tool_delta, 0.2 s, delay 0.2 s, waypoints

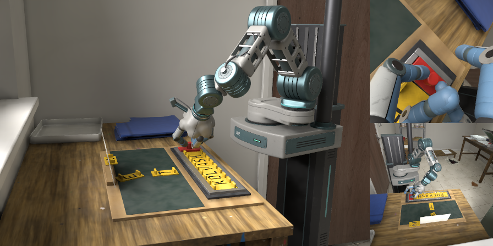R 20 381 1282, -19 76 63, 96 0 28, 21, tips 0 -17 155, 62 0 158, 0 23 157, 24 0 98. Camera 425, 0 24 97, 100 -1 0

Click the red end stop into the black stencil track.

R500502500500500499522t500486500i500500500m500508499r500500501
